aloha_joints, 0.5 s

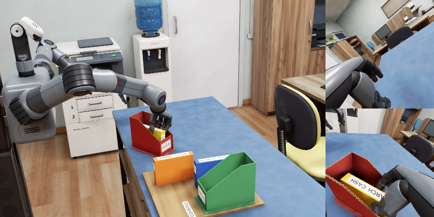R joints -65 147 62 104 134 -35 2, 540 -130 105, -28 16 -95, 78 61 -13, 26, tips 18 23 124, 25 67 125, 6 65 124, -14 65 121. L joints 55 106 -82 144 12 -58 106, 513 295 112, 32 8 -94, -91 -24 -33, 51, tips 17 -13 124, 27 -81 125, 6 -81 125, -16 -81 121. Torso joints 619. Base. Camera 217 -1538 765, 23 90 -36, 96 -27 -6
[0.968, 1.853, -1.424, 2.515, 0.207, -1.007, 1.844, 0.53, 0.017, -0.013, 0.124, 0.027, -0.081, 0.125, 0.006, -0.081, 0.125, -0.016, -0.081, 0.121, -1.136, 2.565, 1.076, 1.818, 2.337, -0.607, 0.032, 0.27, 0.018, 0.023, 0.124, 0.025, 0.067, 0.125, 0.006, 0.065, 0.124, -0.014, 0.065, 0.121, 0.619, 0.000, 0.000, 0.000]

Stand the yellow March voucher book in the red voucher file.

[0.972, 1.851, -1.423, 2.513, 0.214, -1.008, 1.840, 0.53, 0.017, -0.013, 0.124, 0.027, -0.081, 0.125, 0.006, -0.081, 0.125, -0.016, -0.081, 0.121, -1.138, 2.566, 1.076, 1.817, 2.339, -0.607, 0.030, 0.40, 0.017, 0.019, 0.123, 0.026, 0.073, 0.124, 0.006, 0.077, 0.124, -0.014, 0.072, 0.121, 0.619, 0.000, 0.000, 0.000]
